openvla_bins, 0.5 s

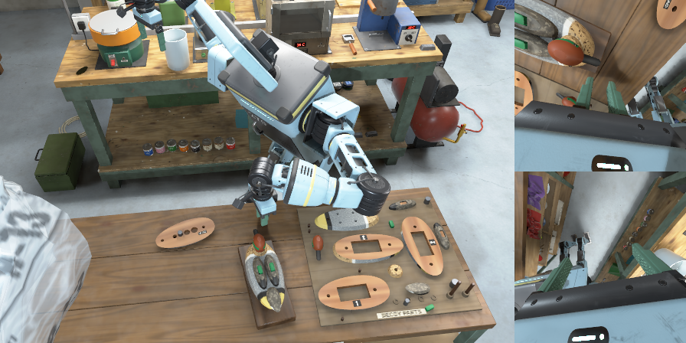R -379 -473 1491, 2 67 74, -69 -52 49, 110. L 15 147 1299, 1 68 73, -38 -68 63, 26. Base. Camera 1221, -1 -67 -74

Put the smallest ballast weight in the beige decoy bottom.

128 128 128 128 128 128 255 221 154 114 128 128 128 60 128 128 128
